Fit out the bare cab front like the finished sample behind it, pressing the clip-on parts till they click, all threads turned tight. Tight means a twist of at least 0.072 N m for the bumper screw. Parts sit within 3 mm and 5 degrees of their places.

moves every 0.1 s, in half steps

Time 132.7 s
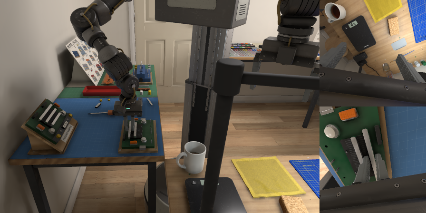C528 R469640456500600500400500494014e427537487 L573560380500600500581500441110e616447388

R500482502
R501474511
R508476527500498500500e485486502
R512484557500494500500
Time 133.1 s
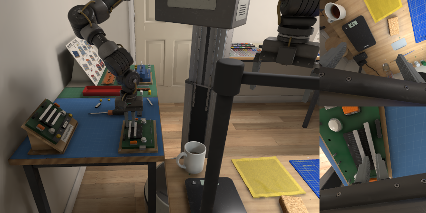C528 R469635460500600500400500493014e425535487 L573560380500600500581500441110e616447388

R519492587500490500500
R525498612500488500507
R528500625500488500500
R527502627500488500500
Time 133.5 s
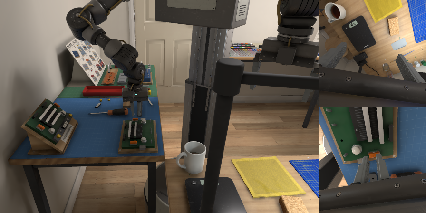C528 R474634482500600499401500485021e420538495 L573560380500600500581500441110e616447388

R529502627502488500500
R529502627502488500500
R528500623500490500500e502534542
R527500627500488500500e505542553
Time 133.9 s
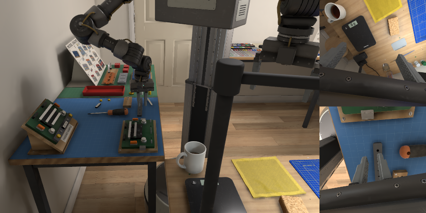C528 R480634507500600499403500477021e419545504 L573560380500600500581500441110e616447388

R528500625500488500500e508556574
R528506625502488500500e509562595
R529518619500488498500e501554632
R524524601500490500500e489532640
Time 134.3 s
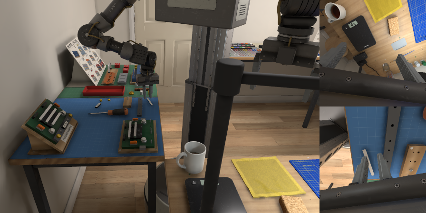C528 R485637531500600500405500469021e420556523 L573560380500600500581500441110e616447388

R516526574500492500500e481508621
R506518541e485492583
R501510513500498500500
hold
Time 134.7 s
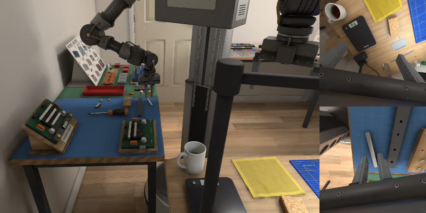C528 R486640539500600500406500466021e417557541 L573560380500600500581500441110e616447388

hold
hold
hold
hold
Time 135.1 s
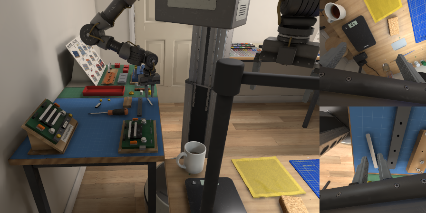C528 R487640539500600500406500466021e417557541 L573560380500600500581500441110e616447388

R500514498e501500513
R501528494e502504523
R501534496e504506524
R502530499e504506516
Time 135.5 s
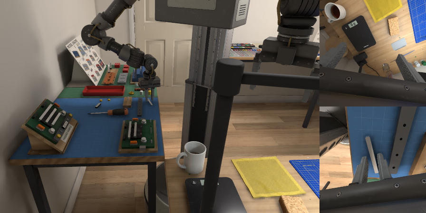C528 R487645538500600500406500466021e418557544 L573560380500600500581500441110e616447388

R500522500e503504513
R500514500498500500479e503502513
hold
hold
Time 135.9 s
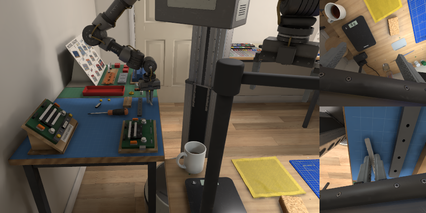C528 R487647538500600500406500466009e419558546 L573560380500600500581500441110e616447388

hold
R500498500
R500484500
R500470498
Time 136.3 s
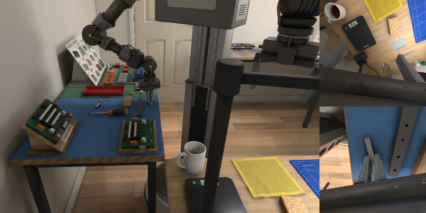C528 R487645538500600499406500466008e418558546 L573560380500600500581500441110e616447388

R502460490500502500500
R501458482502504500500
R500460477e527530458
R494464457502504500500e533524397
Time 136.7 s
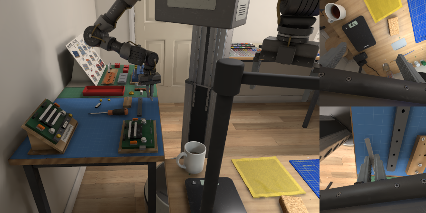C528 R487637534501600499405501468008e421560545 L573560380500600500581500441110e616447388

R488474418501508502500e525498331
R483486382501512502500e512460301
R482496363501514502500e504432315
R486498356501514502500e502434362
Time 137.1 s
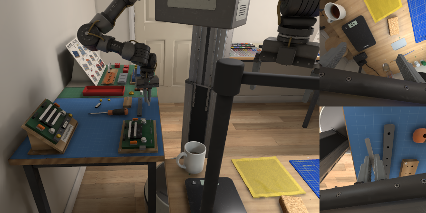C528 R485634511500600500403500476008e423554512 L573560379500600500581500441110e616447388

R489498359500514500500e506448411
R490498361500514500500
R489500359498514500500
R489500359498512500500
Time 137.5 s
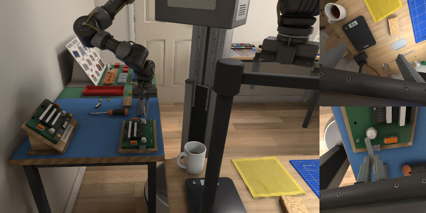C528 R483634486500600500401500484008e426545496 L573560380500600500581500441110e616447388

R486500360500512500500
R488500371500512500500
R492506403498510500500
R494512434498508500500
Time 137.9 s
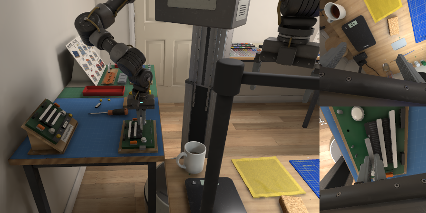C528 R481635459500600500400500493008e431541486 L573560379500600500581500441110e616447388

R497516470
R498516491
hold
hold
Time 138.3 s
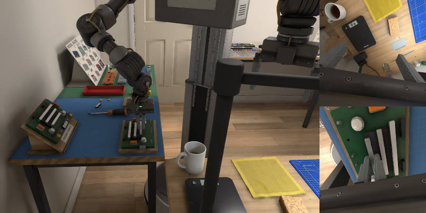C528 R481638457500600500400500494008e433542485 L573560380500600500581500441110e616447388

hold
R500504500
R500506500
R500508500
